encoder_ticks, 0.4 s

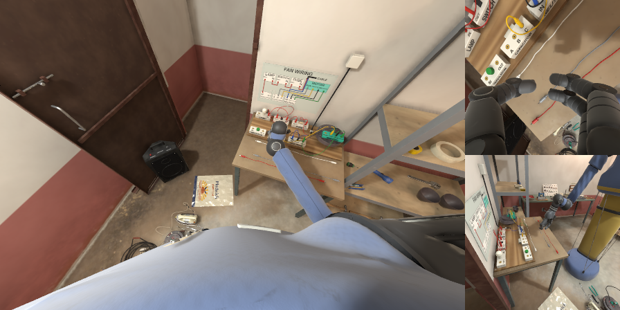R joints 6 21 -20 112 42 -99 148, 699 -324 919, 31 -17 -93, -93 -24 -27, 21, tips 0 -22 159, 15 21 160, -15 21 160. Torso joints 933. Base. Camera 124 -12 1735, 53 -4 -84, -8 -100 0
2118,2290,1819,3321,2528,926,3736,21,0,-22,159,15,21,160,-15,21,160,933,0,0,2048

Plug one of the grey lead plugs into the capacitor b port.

2175,2216,1812,3203,2618,812,3900,21,0,-23,159,15,22,160,-15,22,161,933,0,0,2048
